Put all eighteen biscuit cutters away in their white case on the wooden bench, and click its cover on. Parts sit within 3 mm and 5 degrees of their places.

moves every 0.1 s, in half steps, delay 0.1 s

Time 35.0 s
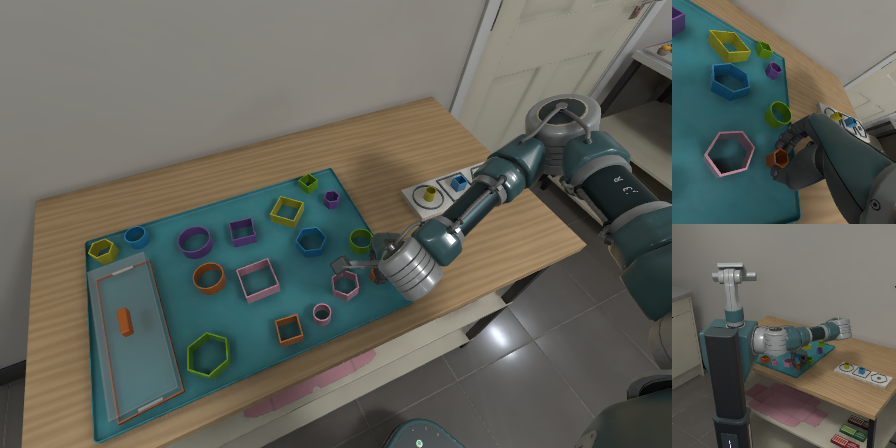C553 R527660338500600500500500600025t515525625i524564626m507564626r490541566l479539560e591585358

Rt501514497i499494499m499495498l501500497
Rt501512497i499494498r500500497l501501497
R501490498t501512497i499493498m500494498r500500497
R501476498r500500497l500500498
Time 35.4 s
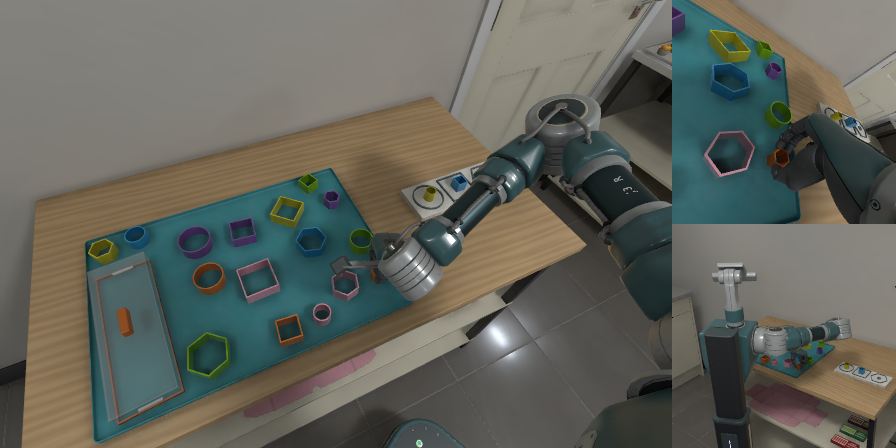C553 R527660338500600500500500600023t515527624i524564626m506564625r490540562l479540556e591585358

R504458506500498500500r500500497l500500498
R510446520500496500500
R521442543500494500500r500501497l500501498e564464499
R532448566500492500500e592464496
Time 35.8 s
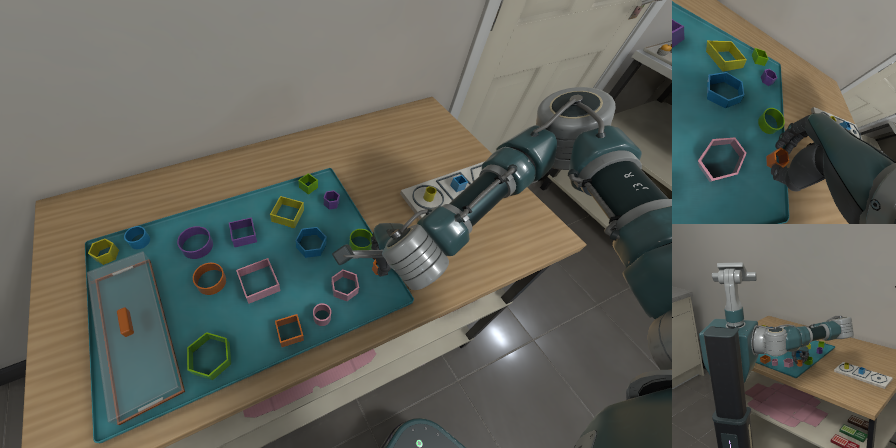C553 R529649343500600500498500600022t515527624i524564625m506564625r490541559l479540554e599580358

R544460583500490500500e608476486
R552474590502488501500r499501498l500501498e614490476
R556484591502488501500e608496469
R561494588502488501500e603502464
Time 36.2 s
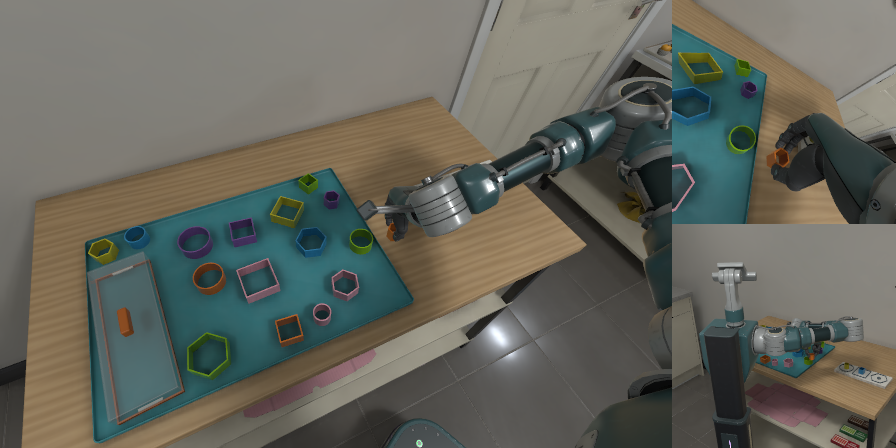C553 R538643359500600500490500600022t515527624i524564625m506564625r490542557l478541552e621576354

R564498583500488500500
R570498581500488500500
R572498580502488501500
R578500575502488501500
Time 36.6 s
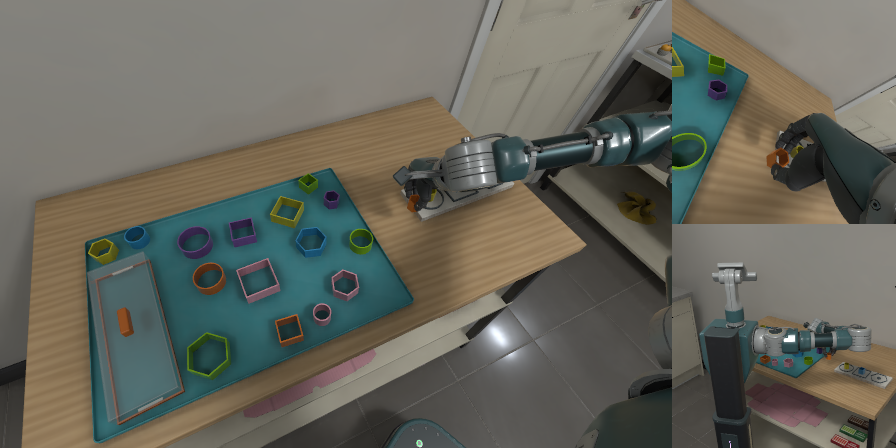C553 R551643378500600499482501598022t515527624i524564625m506564625r490542556l478541551e640577345

R582498570502486501500
R585498567500486500500
R587498561500488500500
R588498558502488501500e545510454
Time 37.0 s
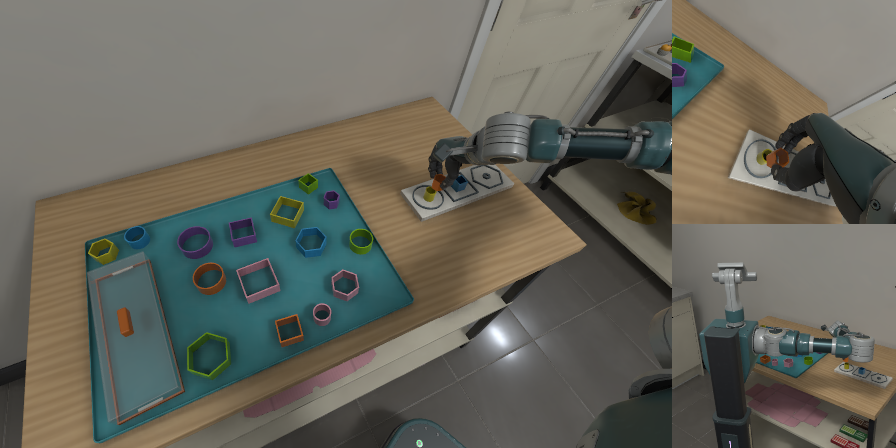C553 R569643393500600499472501596022t515527624i524564625m506564625r490542556l478541551e652578336

R592498553502488501500e540512459
R595498550500488500500e537508460
R598502546500488500500e531502464
R600506543502488501500e526504469
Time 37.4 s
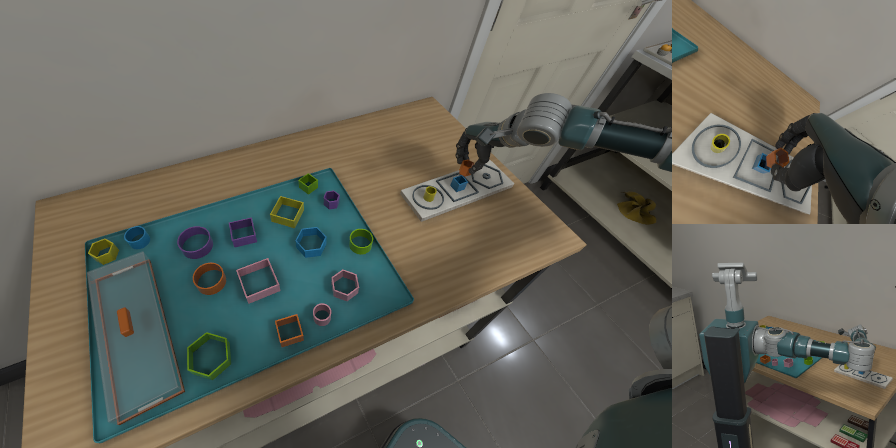C553 R588643405500600499464501593022t515527624i524564625m506564625r490542556l478541551e660580327

R586516532502490501500e519502477
R559530518503494499500t500512497r500501500e508500490
R531540508501496498500e497502503
R510538501
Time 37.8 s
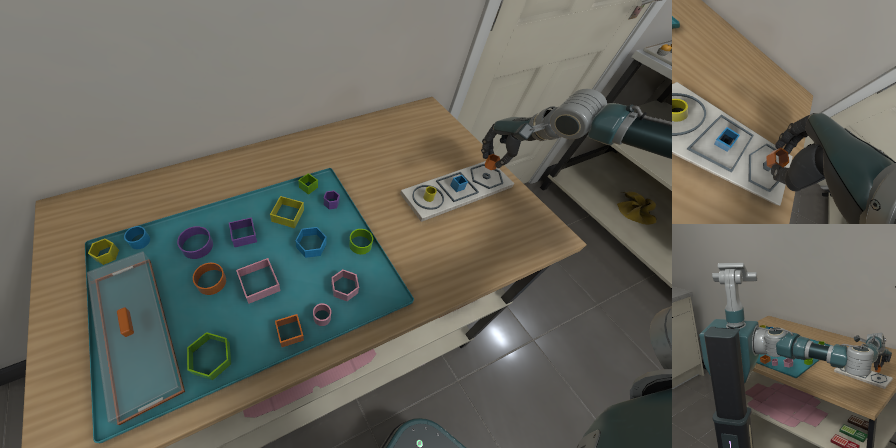C553 R604648411500600500458500591022t515527624i524564625m506564625r490542556l478541551e662580324

R500528500
R499518497
R499508497
R499502496
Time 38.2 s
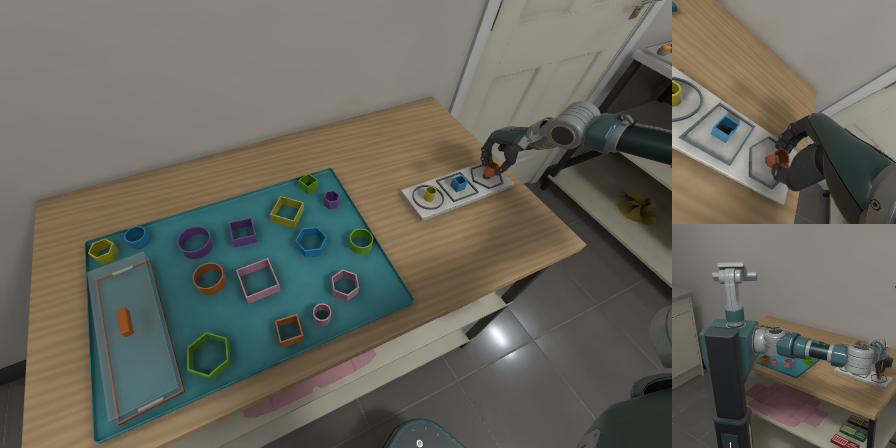C553 R605654412500600500458500591022t514527624i524564625m506564625r490543556l478541551e661580326

hold
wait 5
R498498499
R497500501500504500500
R496502501
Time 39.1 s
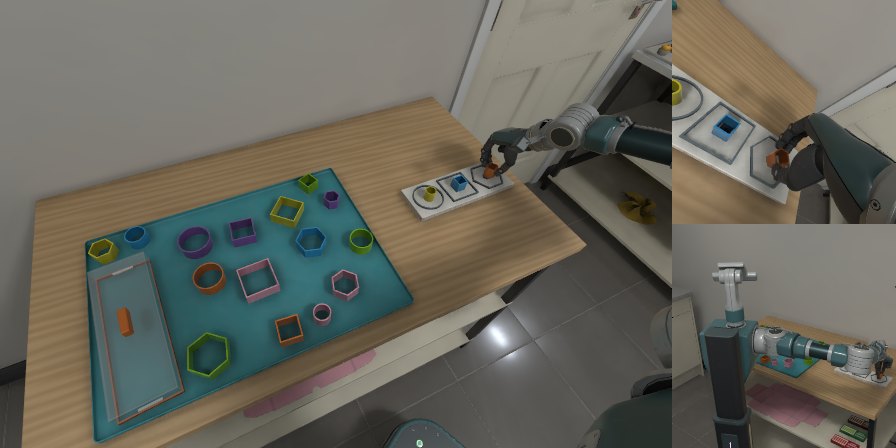C553 R605654412500600500459500591022t514527624i524564625m506564625r490543556l478541551e661580326

R496506499
R499506497
R499508497
R499508497
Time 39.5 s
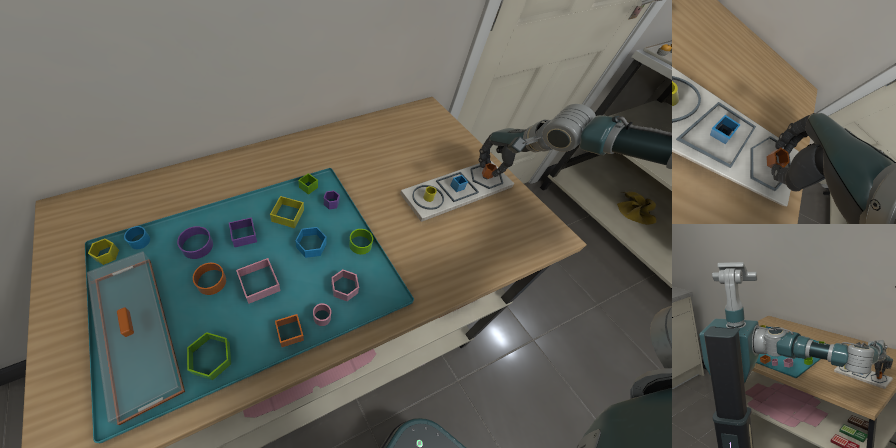C553 R604656412500600500459500591022t514527624i524564625m506564625r490543556l478541551e661580327

R499508497
R501506498
hold
R499498497
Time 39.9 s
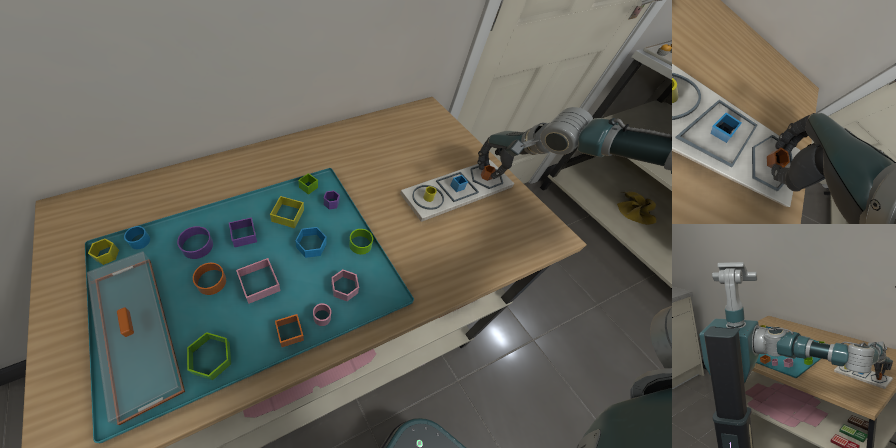C553 R604657413500600500459500591022t514527624i524564625m506564625r490543556l478541551e660580327

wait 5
Rt501511497
R499500497t501505499i500497499m500497499
Rt500499500i500501500m500501500
R501502498
Rt500499500i500502500m500502500
Rt500498500i500502500m500502500
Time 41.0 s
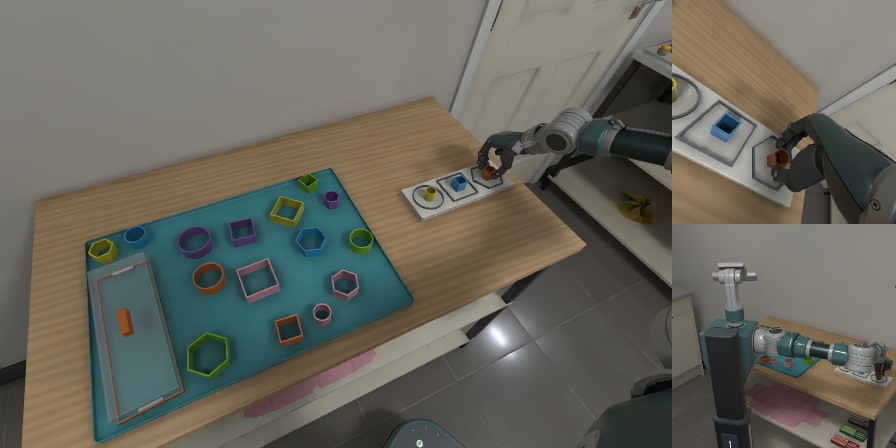C553 R604657413500600500459500591026t514525624i524565625m506566626r490543556l478541551e660580327

R499496496t500497500i500503500m500504500
R499480496t500492500i500510500m500510500r500498503l501498502
R496464494i500510500r500498507l501498505
R480450489t501495500l501498505
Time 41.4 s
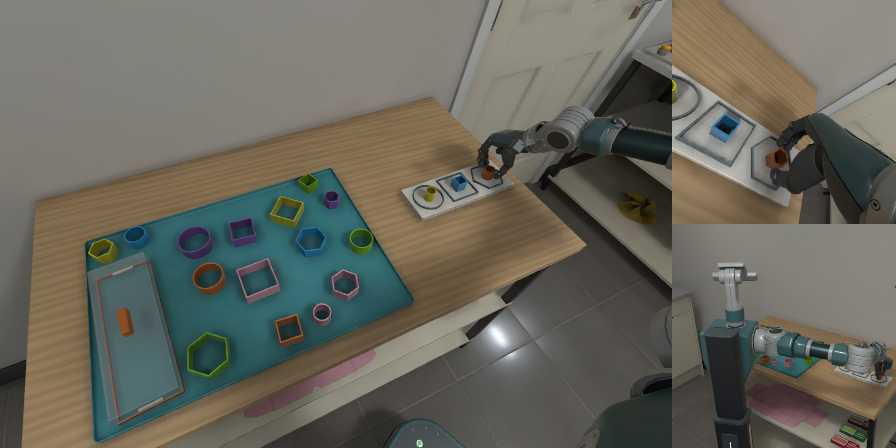C553 R604654412500600500459500591041t514518624i524574625m506575626r490541559l479540553e661580326

R460446480m500502500r500500503
R431456466r500500502l500500502
R408472454r500500502l500500502
R398486446r500500502
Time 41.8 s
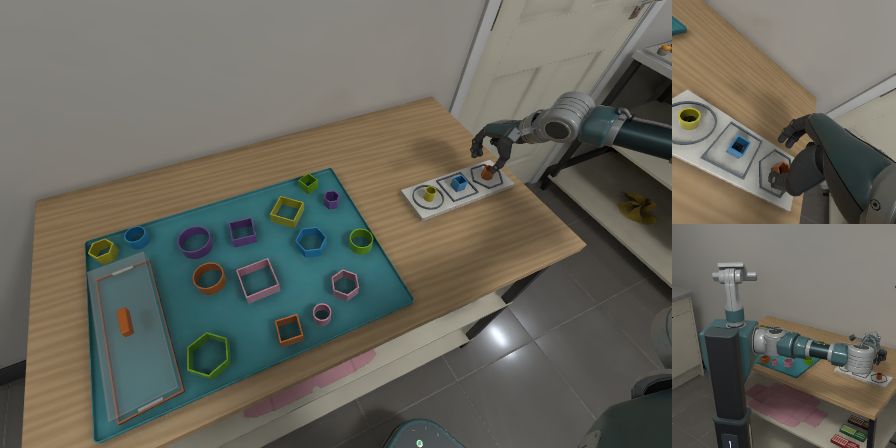C553 R589645405500600500459500591045t515516624i524577625m506577626r490541564l479539558e660579327

R397494443r500500502l500500502
R400498440500498500500
R401500438
R404500435
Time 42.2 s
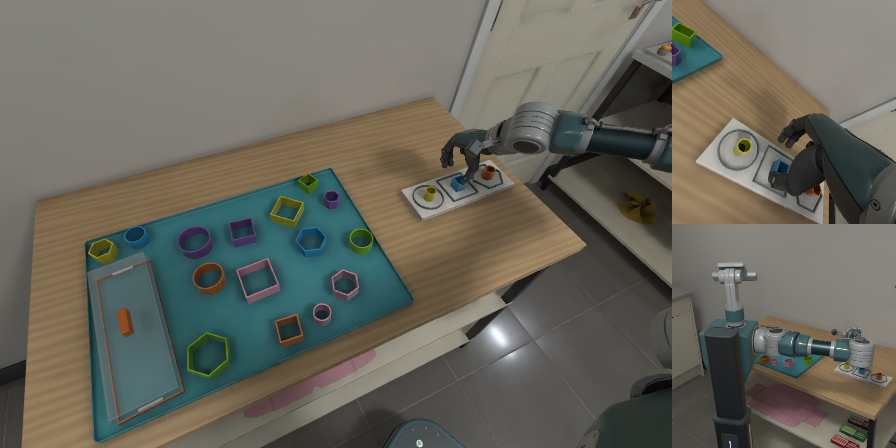C553 R567645392500600500459500591046t515516624i524577625m506577626r490541566l478539559e653578335

R405498432
R406498428
R409498426
R412498423
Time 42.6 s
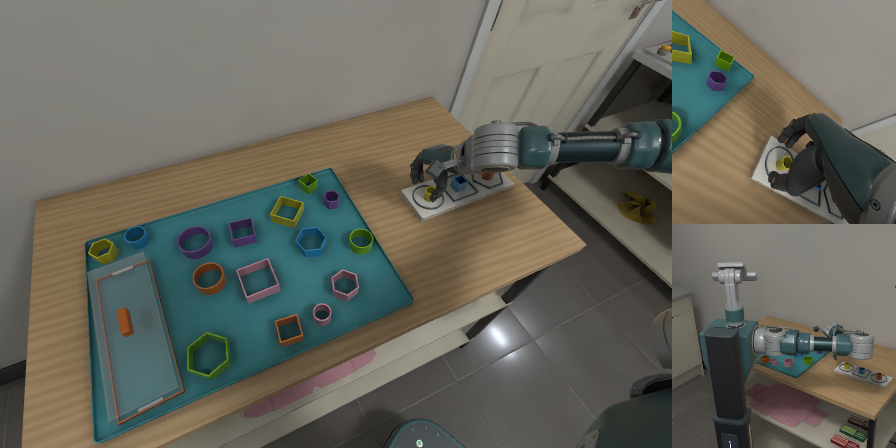C553 R550644380500600500459500591046t515516624i524577625m506577626r490541566l478539559e641578344

R415498420500498500500
R416498418
R418500417
R420500413
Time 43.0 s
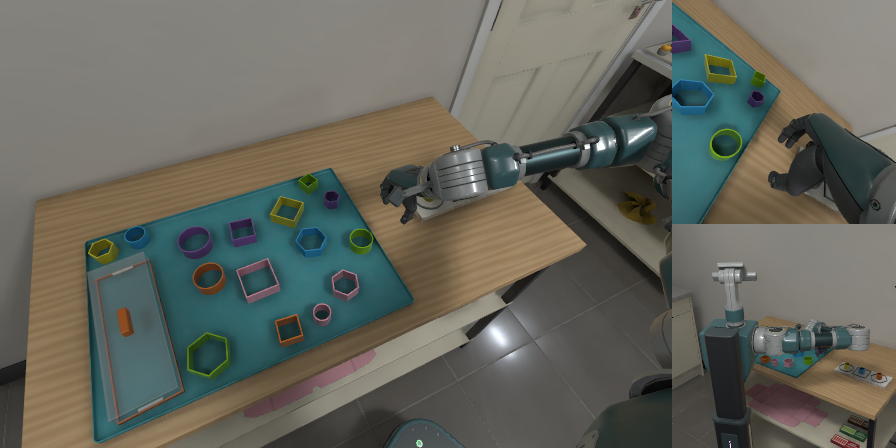C553 R531645361500600500458500591046t515516624i524577625m506577626r490541566l478539559e624579353

R422498412
R426498407500498500500
R429498406
R431500405
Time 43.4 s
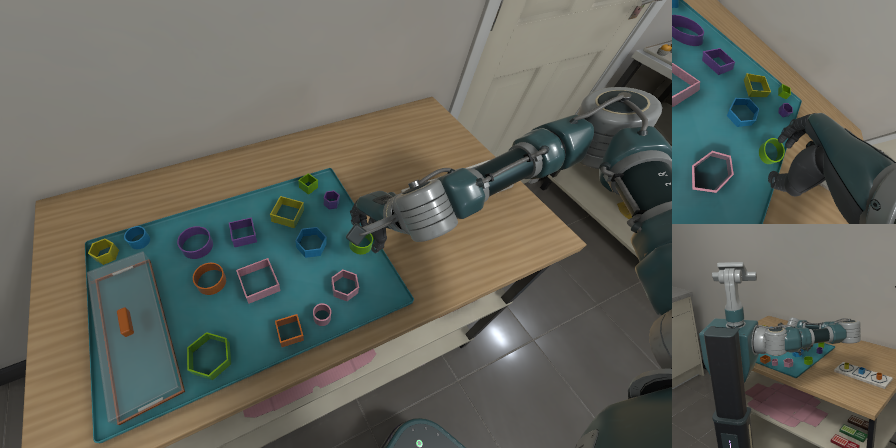C553 R517644344500600500457500590046t515516624i524577625m506577626r490541566l478539559e601582358

R434500403e368456501
R436500402e367448493
R441498406e380480480
R453510416e403518475
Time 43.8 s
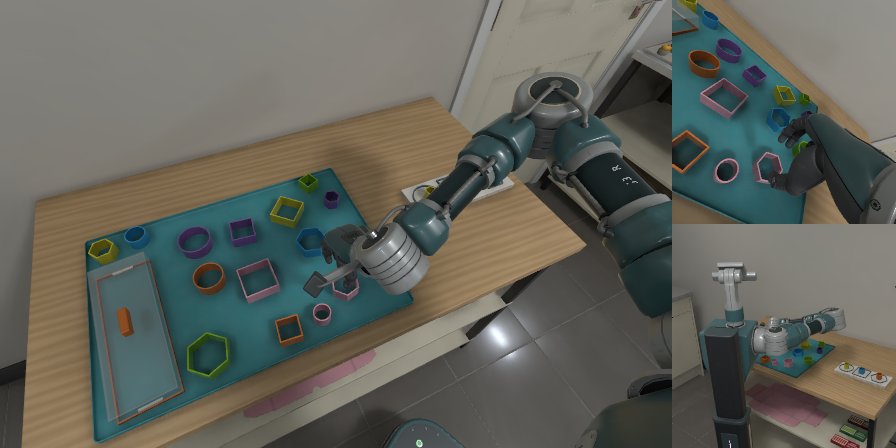C553 R502645322500600500457500590046t515516624i524577625m506577626r490541566l478539559e574577356

R465518435500498500500e427518477
R480526459
R491526478
R497522490
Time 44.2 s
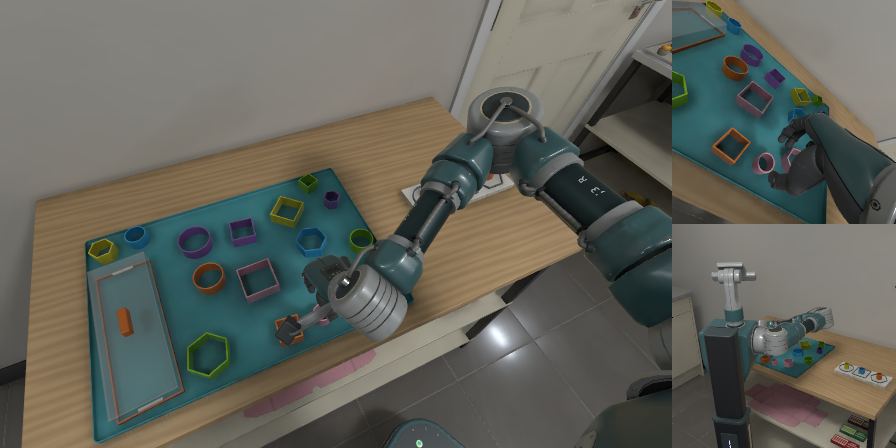C553 R498650314500600500456500590046t515516624i524577625m506577626r490541566l478539559e563581352

R499514496
R499506497
hold
hold
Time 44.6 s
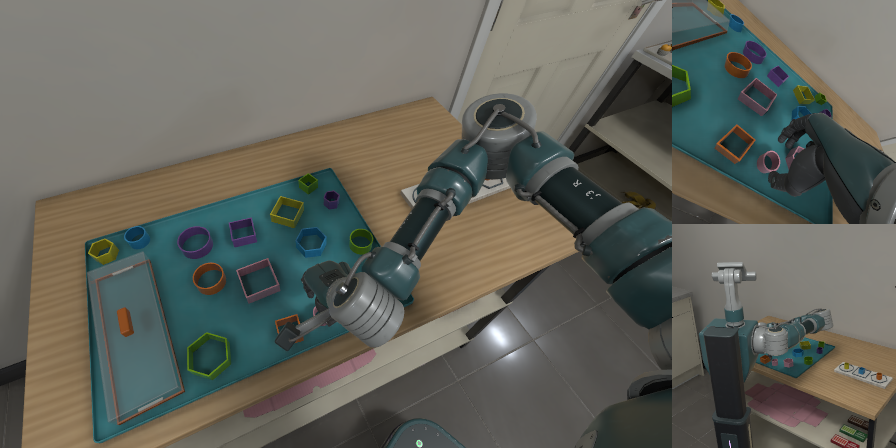C553 R498651314500600500456500590046t515516624i524577625m506577626r490541566l478539559e562582352

hold
R501506496
R501516496
R501532498
R501544498
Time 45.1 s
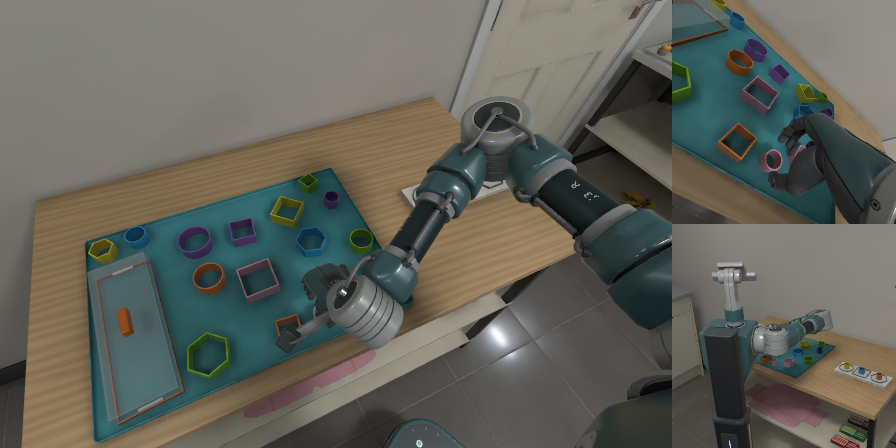C553 R498656314500600500456500590046t515516624i524577625m506577626r490541566l478539559e562584351

R501536498
R499518497
R499504497
hold
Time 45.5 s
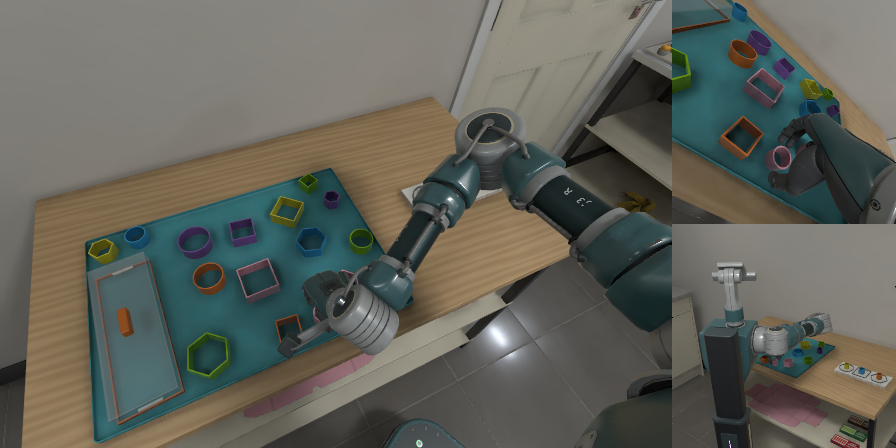C553 R498660314500600500456500590046t515516624i524577625m506577626r490541566l478539559e562588351

R501500496
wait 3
Rt500505500i500495500m500494500
hold
Rt500505500i500495500m500494500
Rt500504500i500495500m500494500
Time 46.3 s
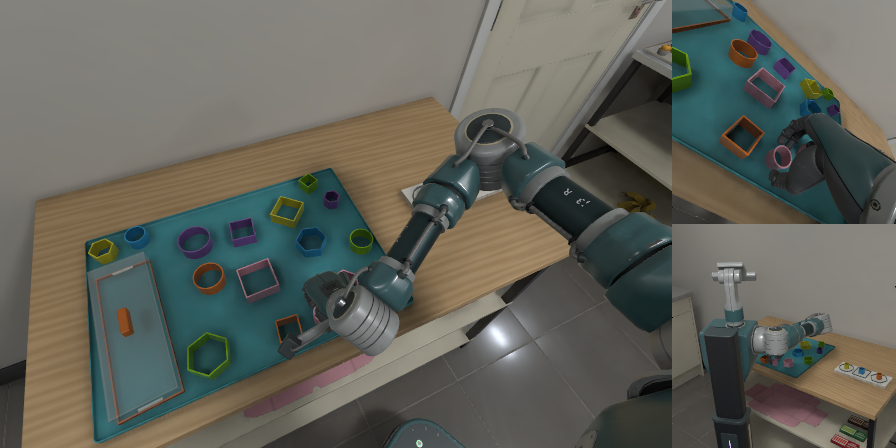C553 R498660314500600500456500590036t515521624i524572625m506571626r490541566l478539559e562588351

Rt500504500i500495500m500494500
Rt500501500i500494500m500497500
Rt500499500i500494500m500500499
Rt500501500i500499500m500498499
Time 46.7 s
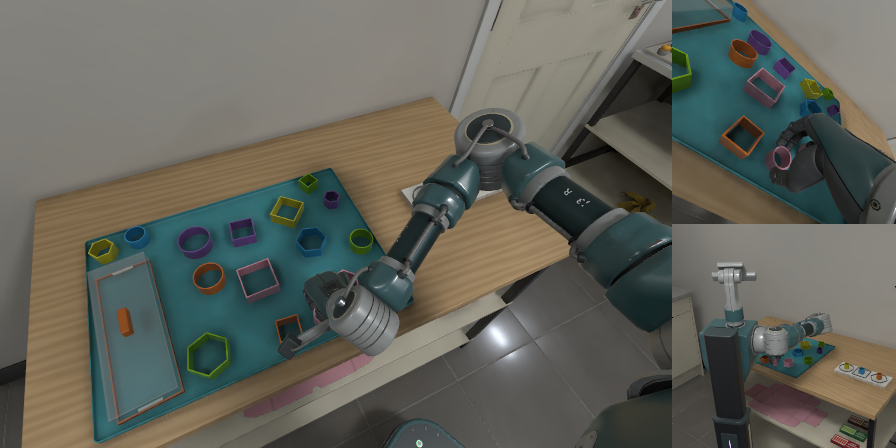C553 R498660314500600500456500590031t515521625i524567626m506568626r490541566l478539559e562588351

Rt500507499i499499499m500496499
Rt501512498i499498499m500494499r500500497l501500498
R501492498t501510498m500496499
R501476498i499496499m500495498r500500497l501501497e501482503
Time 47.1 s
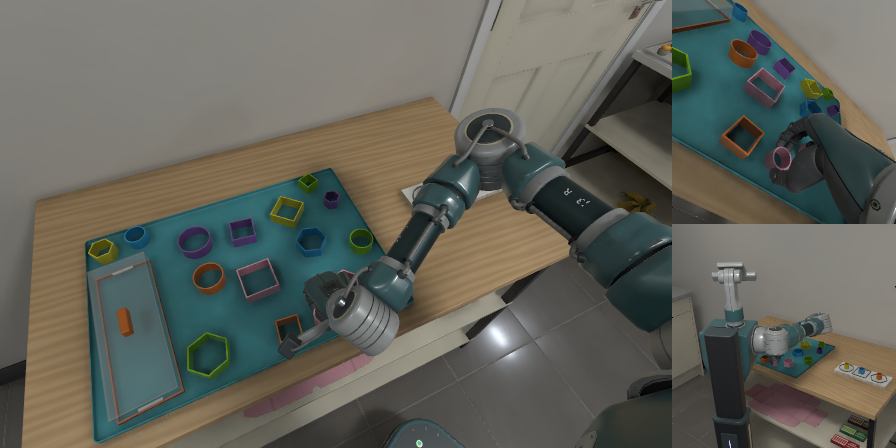C553 R498660314500600500456500590030t515522624i524566625m506567626r490541564l479539558e562587351

R504458506m500494498r500500497e512470508
R511444518t500509498l501500498e527462514
R522438539r500500497l500500498e555460523
R534440560t500510498i500496499l500500498e581458528
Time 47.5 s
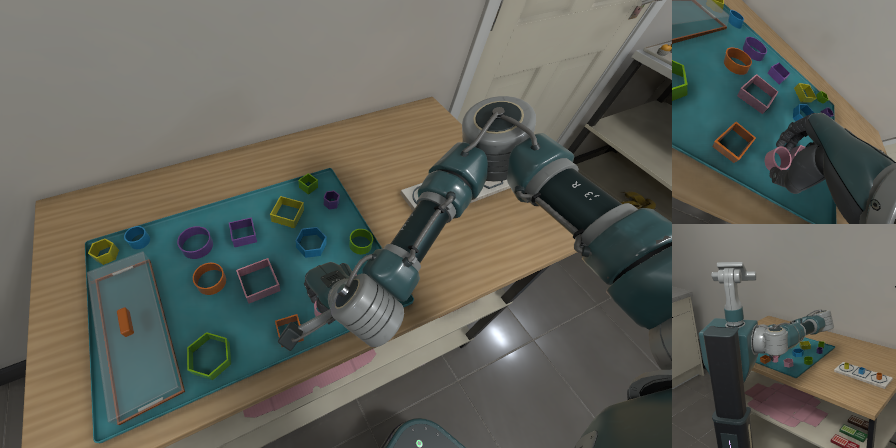C553 R499651317500600500456500590029t515522624i523566625m506567626r490541561l479540555e567580354

R547452578r500501497l500500498e603466527
R553466586500502500500l500501498e612474519
R557482587r500501498l500501498e614486512
R559490588t501511498m500493498r500501498e617492504
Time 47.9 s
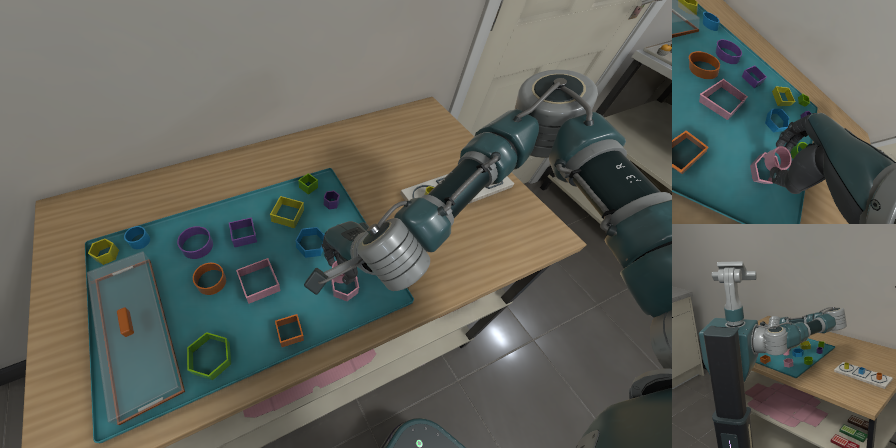C553 R511642337500600500457500590029t515522624i524566625m506567626r490541558l479541552e590574358

R561496587t501512498i499495499l500501499
R566498584r499501499
R569500583m499493497r499501499
R569498583
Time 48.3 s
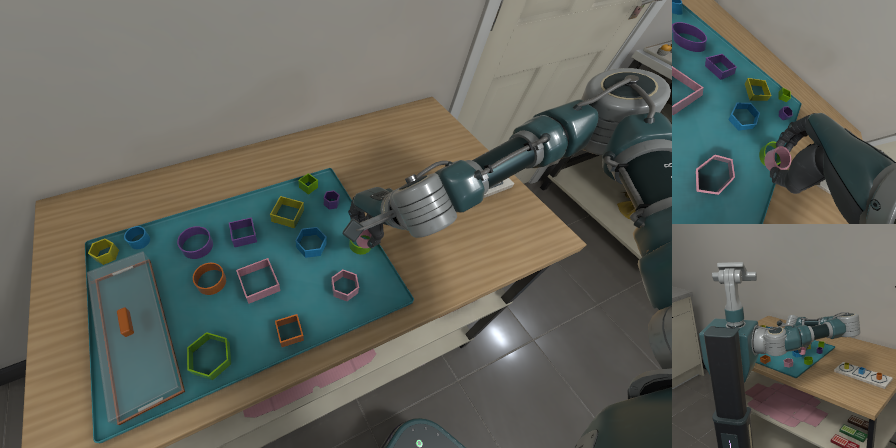C553 R523641353500600500457500590029t515523624i524566625m507567626r490542556l478541551e614575356

R572498580500502500500
R573498576
R576500575
R578500573
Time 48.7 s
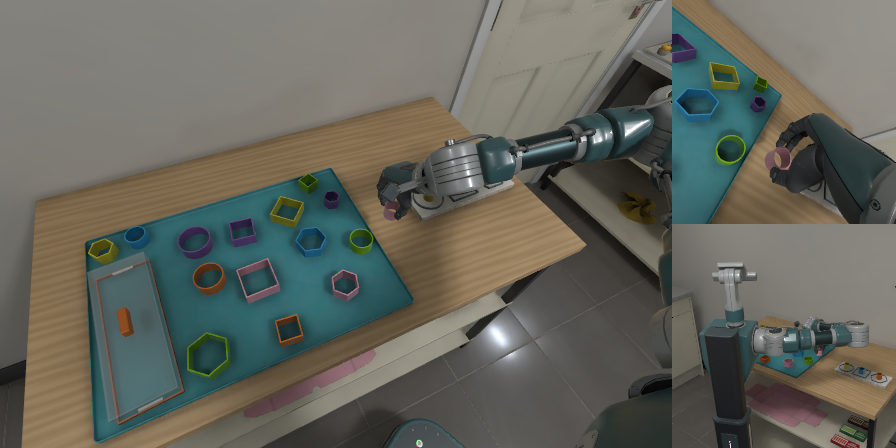C553 R538641370500600499458500591029t515522624i524566625m506566625r490543556l478542551e633577349

R581500572
R582498568502502501500
R575504559
R560514546
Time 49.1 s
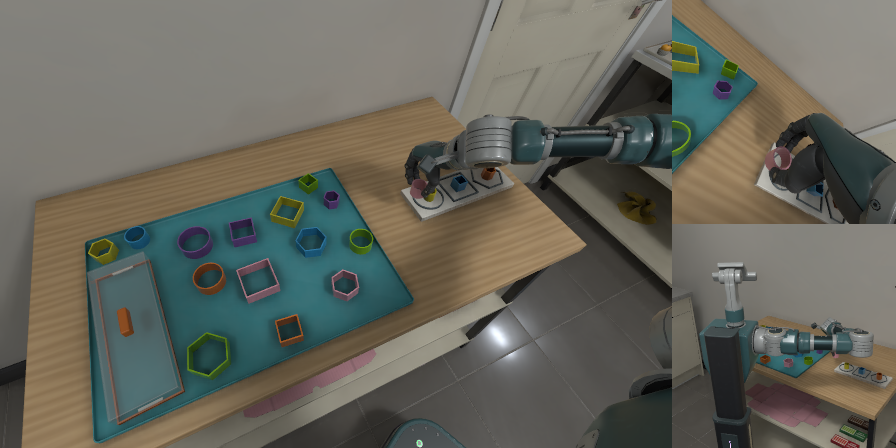C553 R557642387500600500458500591029t515522624i524566625m506566625r490543556l478542551e646578341

R540522531
R523526514
R509524503
R504516499
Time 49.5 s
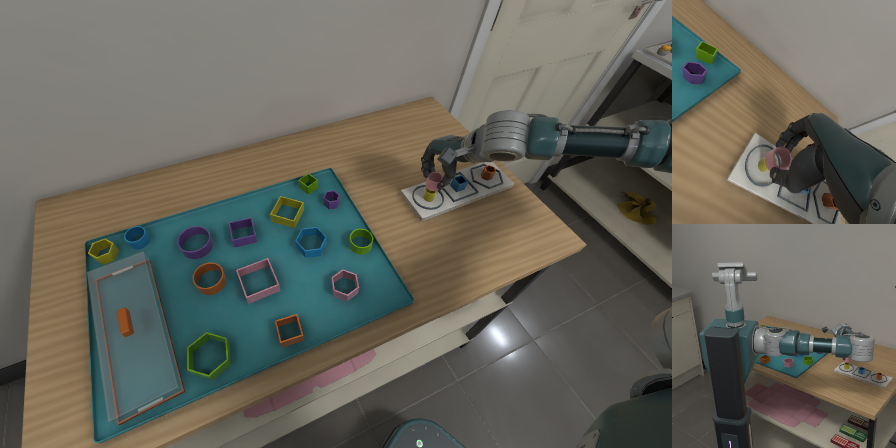C553 R562647392500600500458500591029t515522624i524566625m506566625r490543556l478542551e648578339

R501510498
hold
hold
hold
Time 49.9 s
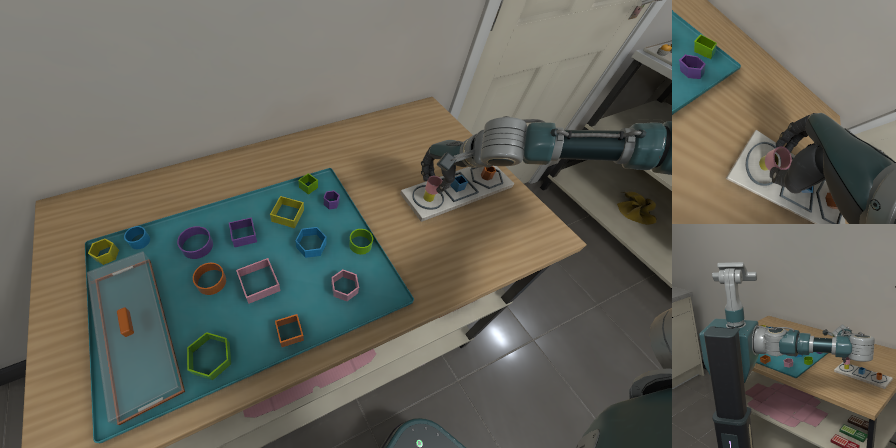C553 R562649392500600500458500591029t515522624i524566625m506566625r490543556l478542551e648578339

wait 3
R500498500t500512498
R500500500
R500504500
R501508498
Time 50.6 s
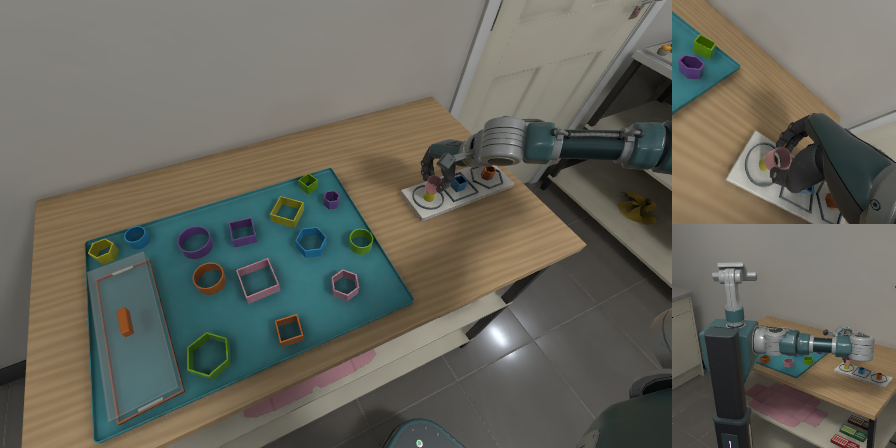C553 R562649393500600500458500591029t515522625i524566625m506566625r490543556l478542551e648578340

R499510497
R499510496
R501508496
R501508496
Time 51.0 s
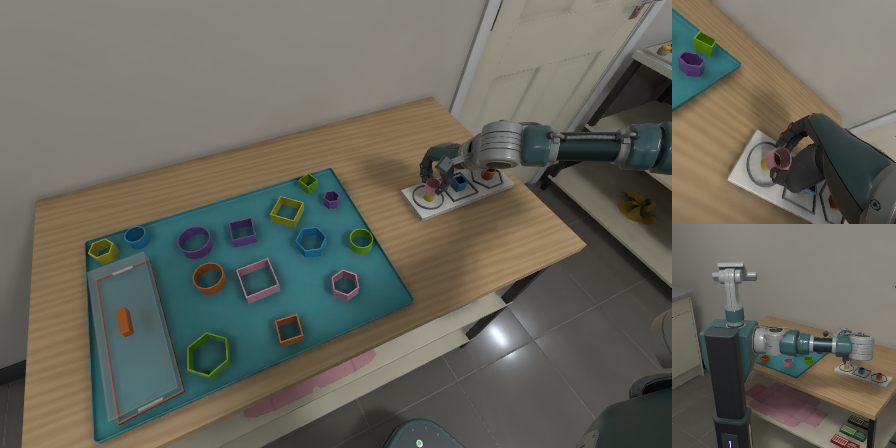C553 R562651393500600500458500591029t515522625i524566625m506566625r490543556l478542551e647578340

R499510497
R499510497
R499508497
R499508496
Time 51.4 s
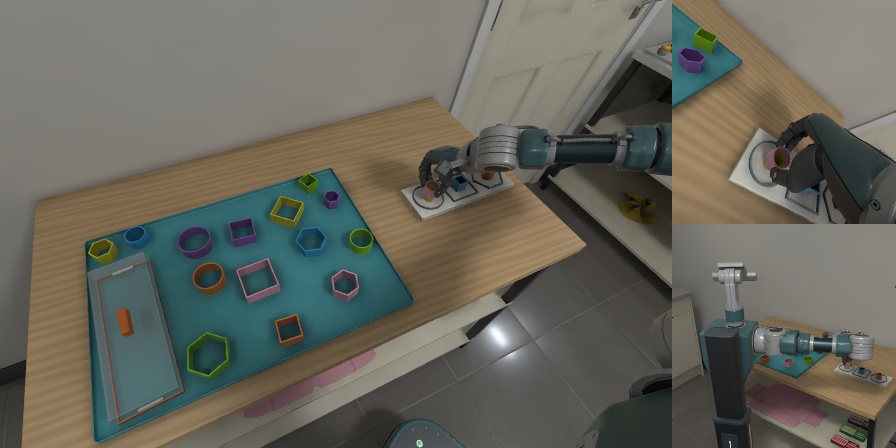C553 R562654393500600500458500591029t515522625i524566625m506566625r490543556l478542551e646578341

R499508496
R501508498
R501508498
R499508497
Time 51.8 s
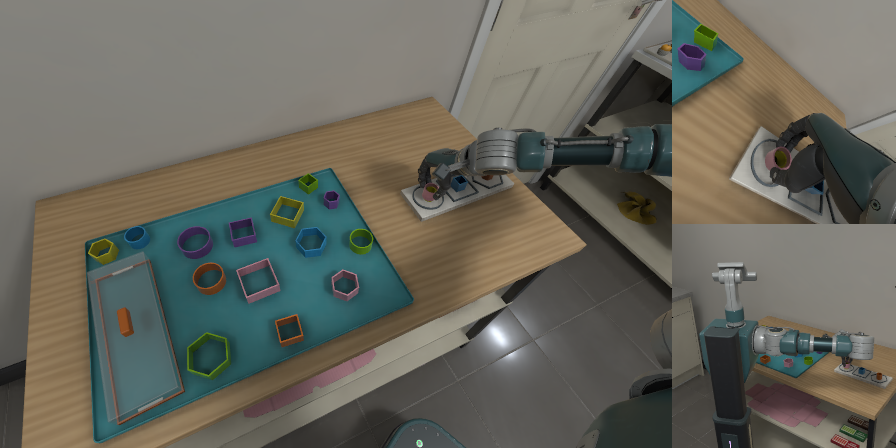C553 R562656393500600500458500591029t515522625i524566625m506566625r490543556l478542551e646578341

R499508496
R501506496
hold
hold
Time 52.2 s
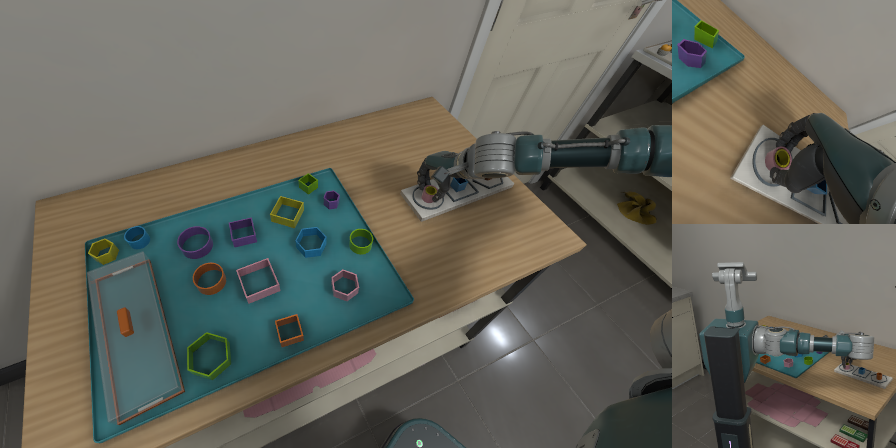C553 R562657393500600500458500591029t515522625i524566625m506566625r490543556l478542551e645578341

R499498497
hold
Rt500506499i500498500m500497499
R501500498t500501500i500499500m500499500
Rt500499500i500501500m500501500
R501502496t500498500i500502500m500502500
Rt500498500i500503500m500502500
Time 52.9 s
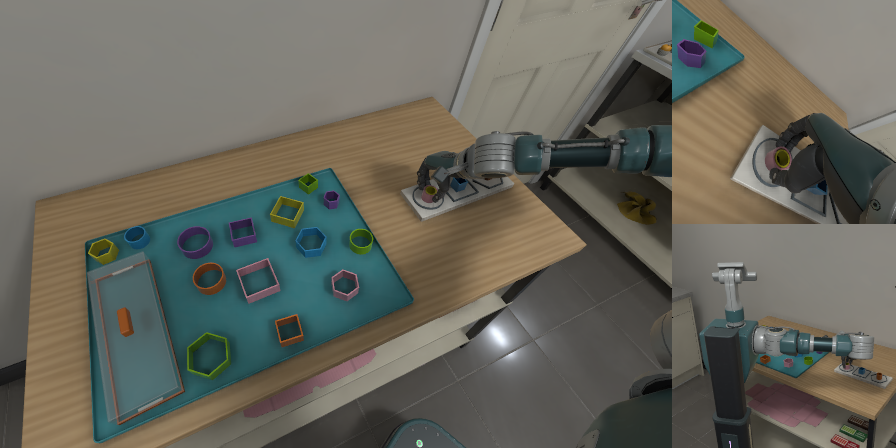C553 R562657393500600500458500591032t515521625i524567626m506568626r490543556l478542551e645578341

Rt500497500i500503500m500503500
R499488497t500494500i500509500m500508500r500500503l500499502
R499474497t500497500r500499504l501498505
R492460497500498500500r500498507l500499504
